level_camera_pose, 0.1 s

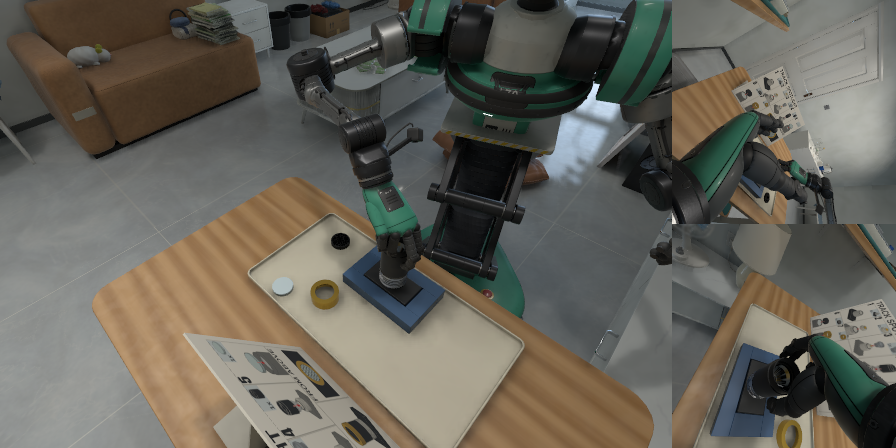R 94 528 452, -1 100 1, 49 1 -87, 62, tips 15 8 124, 24 85 126, 6 85 125, -10 40 65, -22 40 57. L 423 333 346, -93 -17 32, 36 -32 88, 96, tips 15 12 123, 21 -106 124, 4 -106 125, -13 -107 122, -28 -104 102. Base. Camera 667, -2 71 70, 100 3 0
R524632363499600501549501413062t500500500i500500500m500500500r500500500l500500500 L606583336407483532536468588096t500500500i500500500m500500500r500500500l500500500 B500500500

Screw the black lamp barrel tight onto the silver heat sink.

R524632363500600500582500443062t500499500i500499500r500500501l500500501
